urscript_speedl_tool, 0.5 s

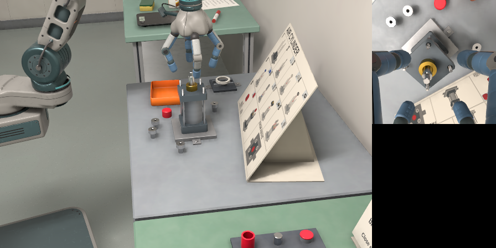R -2 561 1280, 0 100 0, 99 0 16, 88, tips 0 -53 157, 53 0 158, 0 53 157, -53 0 158. Base. Camera 767, -2 51 86, 100 4 0

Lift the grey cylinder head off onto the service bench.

speedl(in_tool([-0.014, -0.013, 0.118, -0.01, 0.00, 0.06]), a=5)
rq_move(109)
set_thumb([0.000, -0.003, 0.000])
set_index([0.000, 0.000, 0.000])
set_middle([0.000, 0.000, 0.000])
set_ring([0.000, 0.000, 0.000])
set_base([0.000, 0.000, 0.000])
